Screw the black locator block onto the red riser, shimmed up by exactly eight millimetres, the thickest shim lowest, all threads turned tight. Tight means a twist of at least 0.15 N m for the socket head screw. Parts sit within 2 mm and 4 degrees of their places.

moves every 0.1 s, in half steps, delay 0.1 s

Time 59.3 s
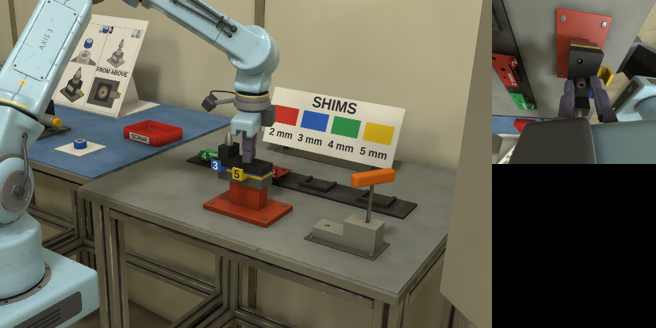C521 R505606535499600499484499401023e432519536

R490498499498386499500
R491500495498386499500
R490500492500384500500
R493500491500386500500e506484460
R495500490501386498500e506488464
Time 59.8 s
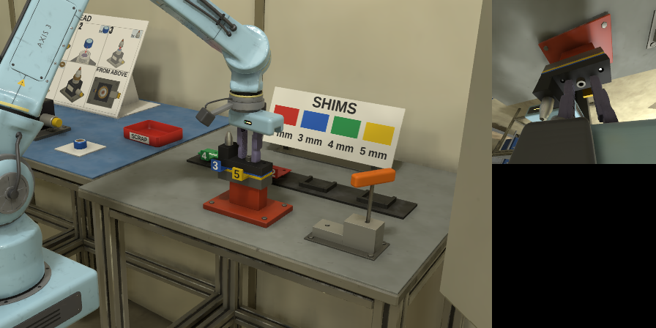C521 R502606534499600498581499441023e434512522

R497500490500388500500e508488465
R500498489500390500500e512490466
R503500491500390500500e512492466
R505500491500392500495e514496471
R506500494500392500500e514498473
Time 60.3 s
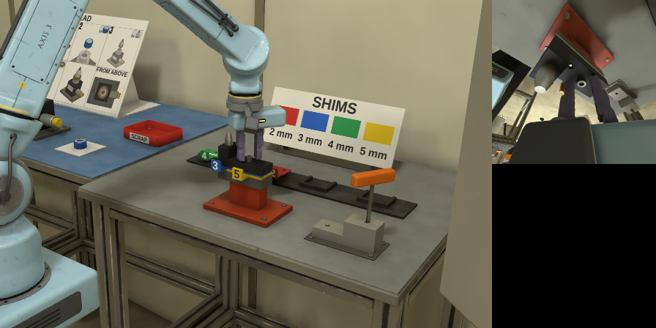C521 R502606532500600498590501543023e437509513

R508500496500394500500e515500476
R510500497500394500500
R508500496500408500500
R505498498502448501500
R502498501502484501500
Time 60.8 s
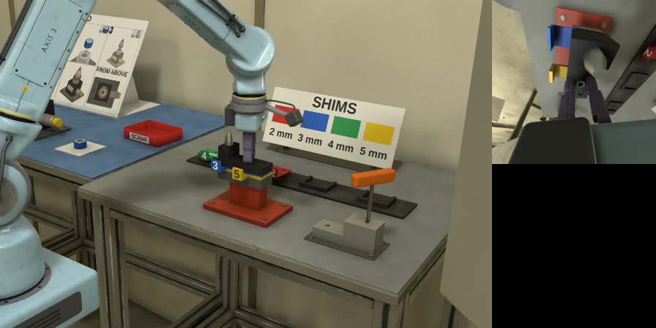C521 R504606531500600499518501598018e441509505

hold
hold
R499502502500502500482
R500502506500508500500
R498502506500546500500
R495502502500588500500
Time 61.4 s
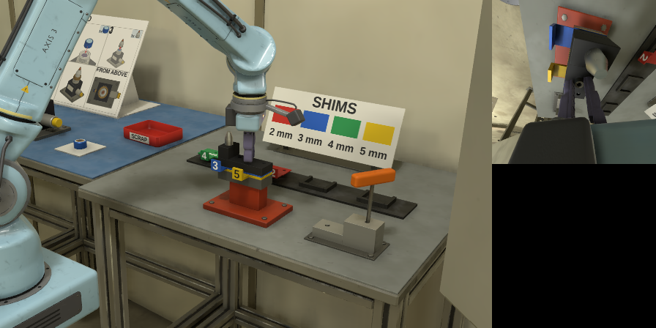C521 R504606531500600499519501598013e441509506

R495502502500606500500
R497502503499608502500e487504531
R496502505499610502500
R498502506500610500500
R498502506500610500500
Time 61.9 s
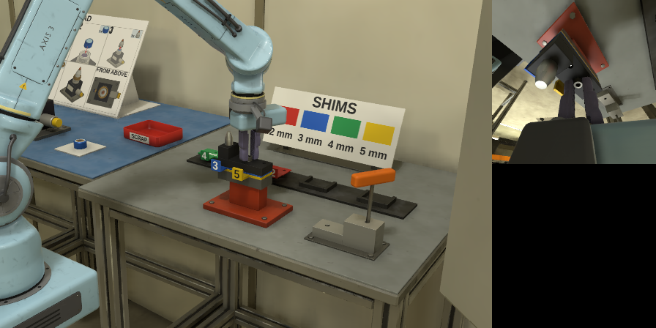C521 R503606532500600499595501531012e437510514

R501502504500610500500
R501502504499612502500e487512542
R502502505499614502500
R503502503499616502500
R503502503499616502500
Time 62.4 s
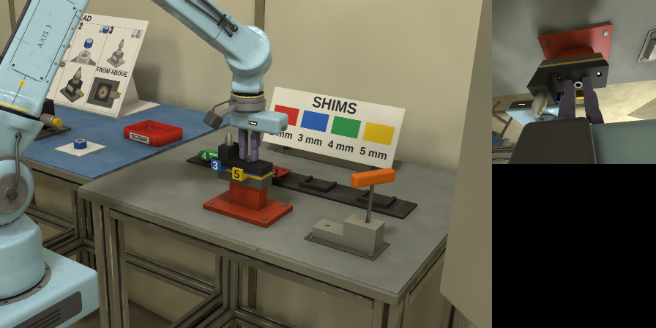C521 R503606534500600499572499431012e434513524

R504502501499616502500e491522550
R506502500499616502500
R504502499499616502500
R505502498499616502500e491534556
R505502498499616502500
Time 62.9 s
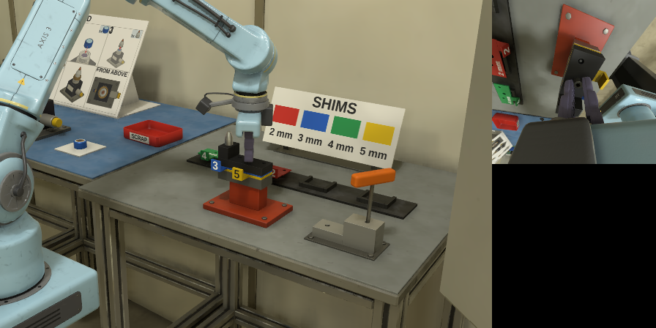C521 R505606534500600499481499402012e432518534

R504504495500616500500
R504504495500616500500e495550562
R502504494499616502500
R502504494499614502500
R500504494499616502500
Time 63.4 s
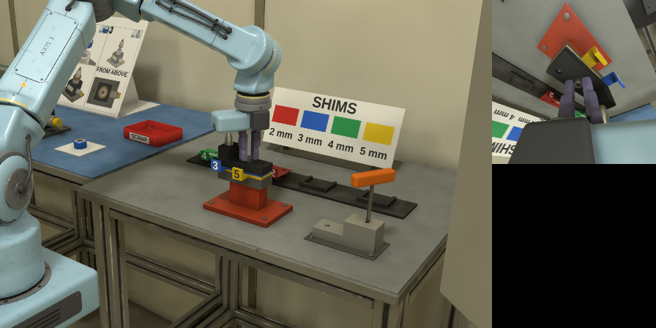C521 R506606533500600499404500474012e430530550

R498504493500616500500e504570554
R498506493500616500500
R498506495500616500500
R496506494499616502500
R495506496499616502500
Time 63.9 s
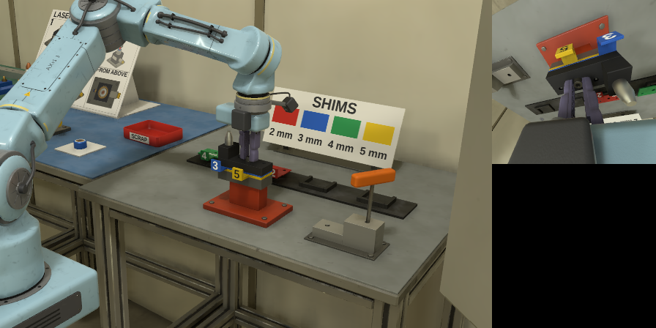C521 R505606532500600499433501574012e430547564

R495506496498614499511e513580534
R497506497498582499500
R498504499500536500500
R501502496500484500500
R505500491500438500500
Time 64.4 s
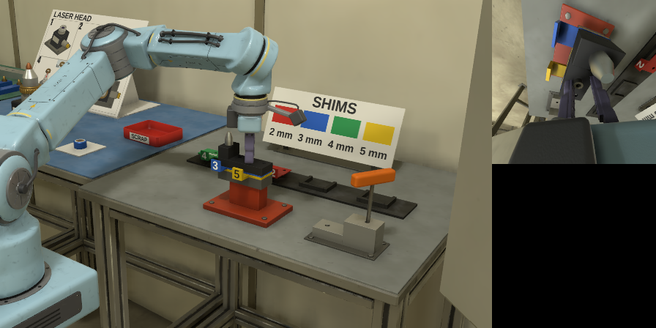C521 R504606531500600499507501600023e433561570

R508500494500408500500
R511500500500390500500
R509500505500386500500e493436466
R506500506500384500500e494438462
R505500510500384500500e494436458
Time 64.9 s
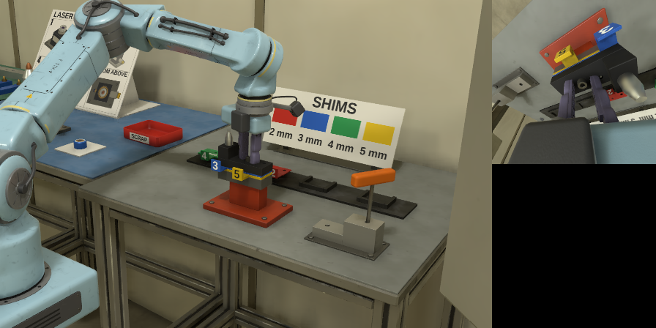C521 R506606531500600499424501564023e431544561

R504500514500382500500e495436454
R500498513500384500500e496440452
R498498512500384500500e497444448
R497498509500386500500e500448447
R495498509500384500500e500450445
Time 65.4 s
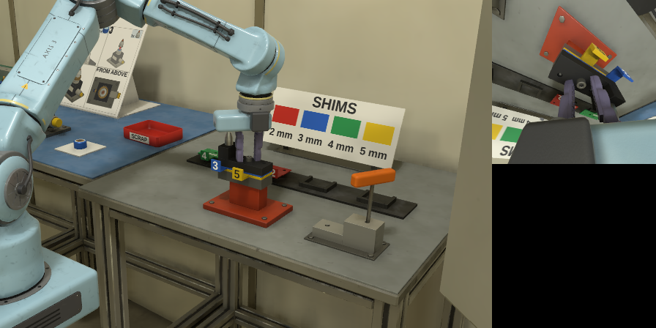C521 R507606534500600498405499470023e431530550

R492498506500386500500e502454446
R490500505500386500500e502460448
R488500504500384500500e504464446
R489498500500386500500e506468447
R490498499500386500500e507472450
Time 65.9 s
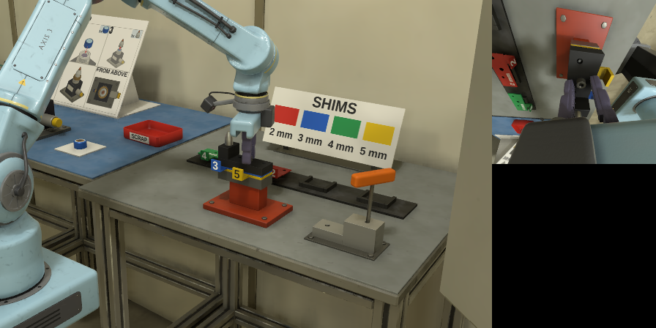C521 R505606535500600498485498401023e432518535

R491500497500386500500e508476452
R491500495500386500500e508478454
R493498491500386500500e510482455
R494498492502386501500e508484458
R497500490502388501500
